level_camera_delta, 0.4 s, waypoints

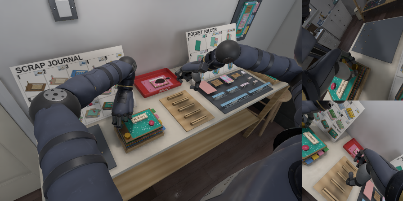R 173 426 542, 0 100 0, -71 1 70, 24, tips 17 20 106, 17 74 108, 7 44 74, -10 40 66, -22 39 60. L -95 518 410, 1 100 -1, 10 1 100, 18, tips 14 -29 124, 24 -63 125, 7 -62 124, -10 -43 56, -22 -41 51. Base. Camera 598, 4 69 72, 100 -6 0

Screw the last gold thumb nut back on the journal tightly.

R499500500500500500501i500500500m500500500r500500500l501500500 L498500499500413501508t501505500i500495500m500495500r500500500l501501501 B500500500
